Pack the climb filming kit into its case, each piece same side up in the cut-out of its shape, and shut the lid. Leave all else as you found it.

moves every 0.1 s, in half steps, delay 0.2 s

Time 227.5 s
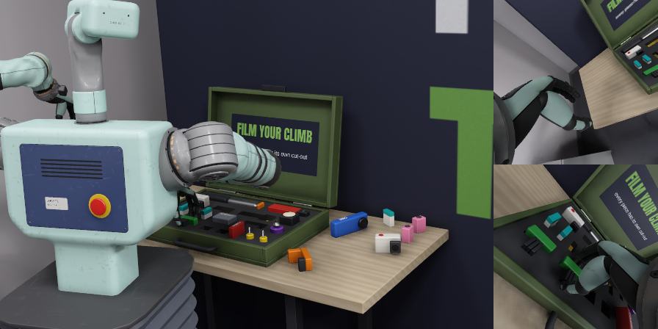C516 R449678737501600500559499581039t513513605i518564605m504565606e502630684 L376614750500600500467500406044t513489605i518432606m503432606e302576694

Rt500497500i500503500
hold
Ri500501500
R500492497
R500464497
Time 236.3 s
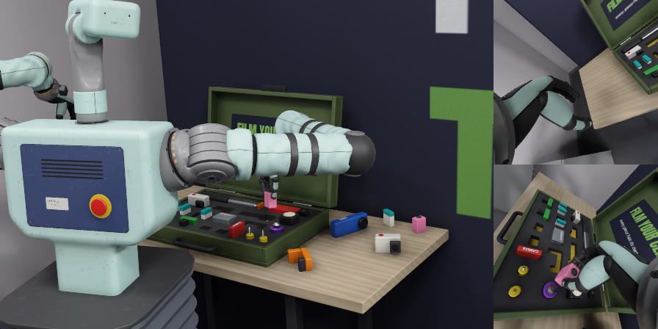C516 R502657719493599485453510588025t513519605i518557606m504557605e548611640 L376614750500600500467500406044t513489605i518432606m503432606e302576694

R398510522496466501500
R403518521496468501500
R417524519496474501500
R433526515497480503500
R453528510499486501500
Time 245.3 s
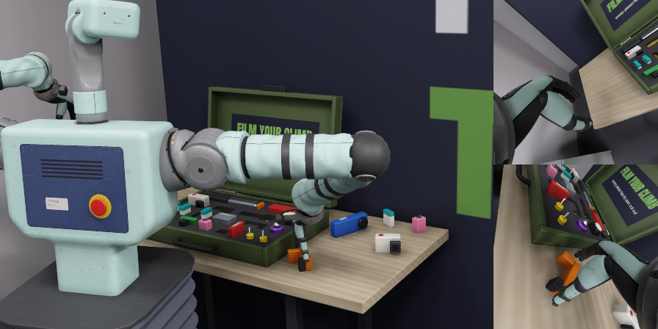C516 R522683683500600500488500599077t513494605i518582606m503585606e550603601 L376614750500600500467500406044t513489605i518432606m503432606e302576694

Ri500507498m500496499
Rt500498500m500496500
Rm500495500
Rm500495500
Ri500501500m499500500
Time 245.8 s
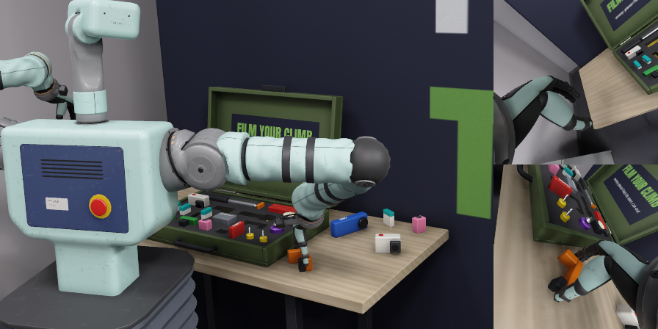C516 R522685683500600500488500599075t513495605i517586605m504579605e550604601 L376614750500600500467500406044t513489605i518432606m503432606e302576694

Rt500509501i500496501m500499500
Rt500517502i500491502m500496500
Rt500522502i500487503m500494500
Rt500517501m500492500
R499492499499500501500t500517500i500491501m500489499
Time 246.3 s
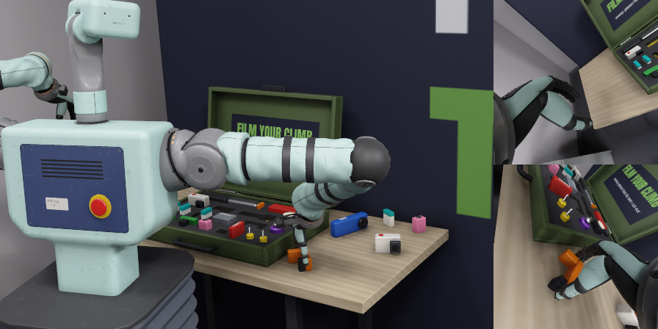C516 R522685683500600500488500599067t513500606i517581607m503579605e550604601 L376614750500600500467500406044t513489605i518432606m503432606e302576694

R499470499
R499442499
R499418499
R499408499
R497426497
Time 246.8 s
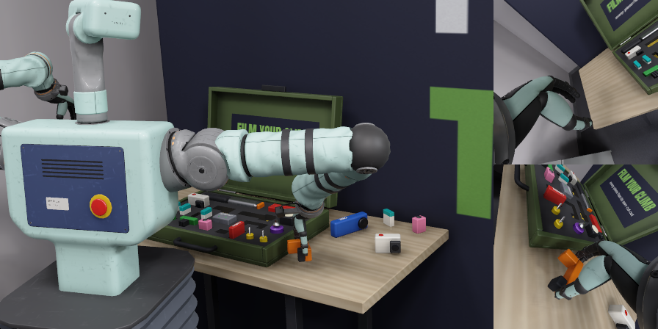C516 R522674683500600500488500599065t513500605i518579607m503578605e549592601 L376614750500600500467500406044t513489605i518432606m503432606e302576694

R499452499
R500476500
hold
hold
hold
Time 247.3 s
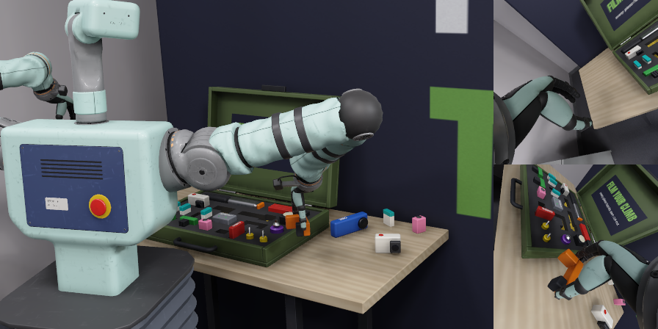C516 R522662683500600499488501599065t513500605i518579607m503578605e547581600 L376614750500600500467500406044t513489605i518432606m503432606e302576694

hold
hold
B504499500
B516496500
B531492500
B540489500
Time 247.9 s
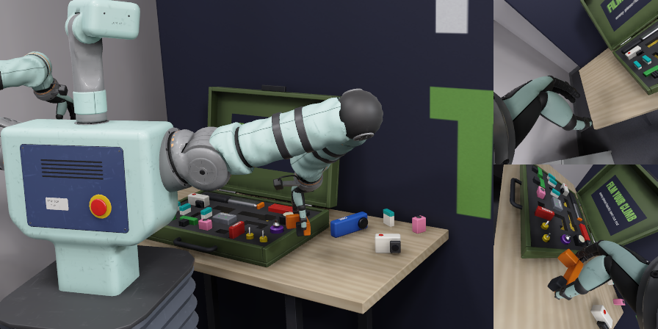C516 R523662684500600500488500599065t513500605i518579607m503578605e549581603 L377614750500600500467501406044t513489605i518432606m503432606e304576696

B540489500
R505502506 B532491500
B517495500
hold
hold
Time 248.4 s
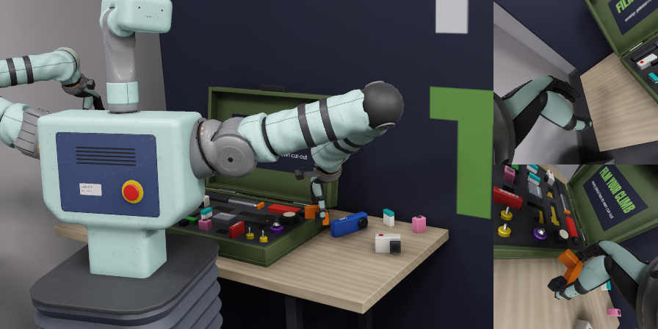C516 R536664703499600498488501599065t513500605i518579607m503578605e559580618 L391615770499600499467498406044t513489605i518432606m503432606e314576711

hold
hold
Rt499518500i500494501m501491499
hold
hold
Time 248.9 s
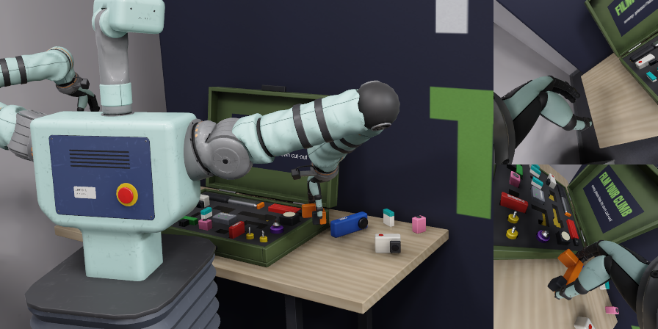C516 R534663700500600500488500599065t513500605i518579607m503578605e559581618 L388614767500600500467500406044t513489605i518432606m503432606e314576711

hold
hold
R489484502500494500500
R479476516498488504500
R468476527497480506500
